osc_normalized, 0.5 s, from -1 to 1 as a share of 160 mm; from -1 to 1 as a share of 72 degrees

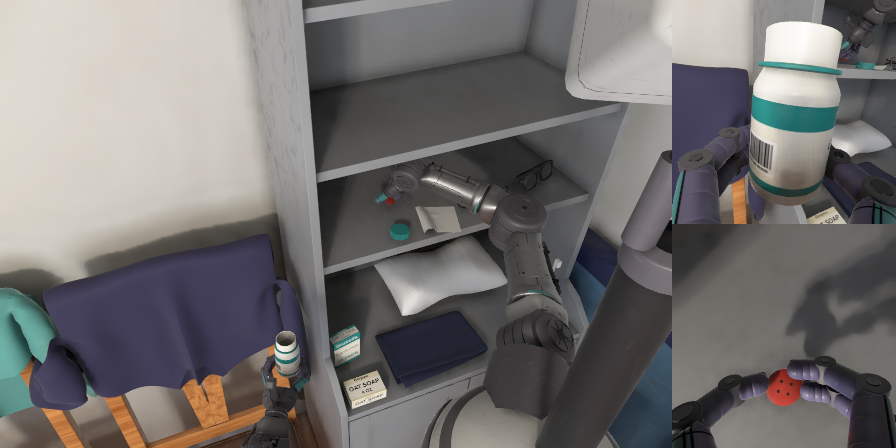R 377 -531 1119, 42 -41 -81, -58 -81 10, 13, tips 0 -14 84, 8 7 84, -8 14 84. L 401 -86 1060, 34 -94 0, -94 -34 0, 33, tips 0 24 95, 8 -19 96, -8 -19 96. Camera 78 325 1798, 35 -68 -64, -90 -43 -4

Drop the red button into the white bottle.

[-0.108, 0.502, 0.092, -0.085, -0.109, 0.098, 0.78, 0.000, 0.000, 0.000, 0.000, 0.000, 0.000, 0.000, 0.000, 0.000, 0.000, 0.000, 0.000, 0.000, 0.000, 0.000, 0.57, 0.000, 0.000, 0.000, 0.000, 0.000, 0.000, 0.000, 0.000, 0.000]
